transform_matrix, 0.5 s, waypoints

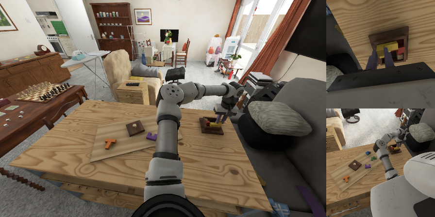R 764 -296 86, -1 -1 -100, 2 100 -1, 19. Base. Camera 255 9 575, 77 8 -63, 10 -99 0
matrix: -1.000 0.016 -0.005 0.764 0.016 1.000 -0.011 -0.296 0.005 -0.011 -1.000 0.086; gripper: 0.019
base: 0.000 0.000 0.000

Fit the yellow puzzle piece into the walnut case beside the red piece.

matrix: -1.000 0.017 -0.005 0.764 0.017 1.000 -0.013 -0.296 0.005 -0.013 -1.000 0.063; gripper: 0.013
base: -0.001 0.000 0.000
